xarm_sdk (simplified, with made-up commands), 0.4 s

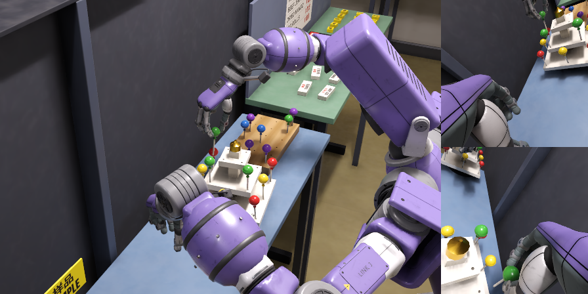R 599 -46 211, 0 0 -100, 58 82 0, 19, tips 15 29 124, 23 63 125, 6 62 125, -10 42 56. L 490 360 215, 0 0 -100, -77 64 0, 42, tips 15 -18 124, 24 -75 126, 6 -75 126, -10 -41 66. Camera 50 1063 980, 36 -75 -55, -90 -44 2
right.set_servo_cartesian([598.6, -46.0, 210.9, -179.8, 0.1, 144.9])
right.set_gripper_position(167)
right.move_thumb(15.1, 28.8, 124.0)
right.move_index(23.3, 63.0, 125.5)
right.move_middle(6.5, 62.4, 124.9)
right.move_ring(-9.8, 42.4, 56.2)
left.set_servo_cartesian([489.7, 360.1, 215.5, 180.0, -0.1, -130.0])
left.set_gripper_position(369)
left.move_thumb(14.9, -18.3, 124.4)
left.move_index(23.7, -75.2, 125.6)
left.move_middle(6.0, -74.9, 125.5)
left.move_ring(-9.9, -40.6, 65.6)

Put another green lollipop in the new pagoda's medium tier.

right.set_servo_cartesian([579.5, -48.3, 209.8, -179.9, 0.1, 144.9])
right.set_gripper_position(35)
right.move_thumb(15.9, 37.1, 122.1)
right.move_index(22.6, 59.0, 124.4)
right.move_middle(6.3, 58.4, 123.3)
right.move_ring(-9.7, 41.7, 56.5)
left.set_servo_cartesian([489.4, 359.9, 215.6, 180.0, -0.1, -130.0])
left.set_gripper_position(373)
left.move_thumb(14.8, -17.9, 124.5)
left.move_index(23.8, -75.6, 125.5)
left.move_middle(5.9, -74.9, 125.5)
left.move_ring(-9.9, -41.0, 65.4)
